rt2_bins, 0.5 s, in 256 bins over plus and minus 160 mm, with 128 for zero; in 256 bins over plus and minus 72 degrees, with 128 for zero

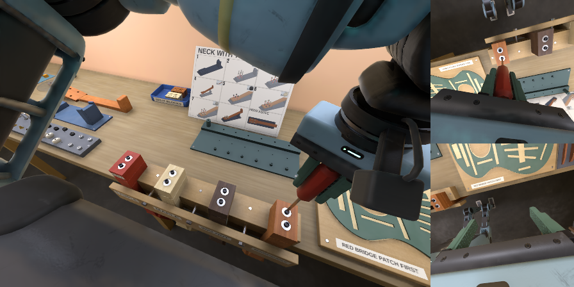R 291 -365 302, 0 0 -100, 0 -100 0, 110. L 346 -76 221, 0 1 -100, 45 89 1, 26. Base. Head 20 48. Camera 189 27 447, 63 23 -74, 34 -94 0

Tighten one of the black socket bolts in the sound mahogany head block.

0 128 128 128 128 128 128 0 128 130 128 128 127 230 255 128 128 128 128 128
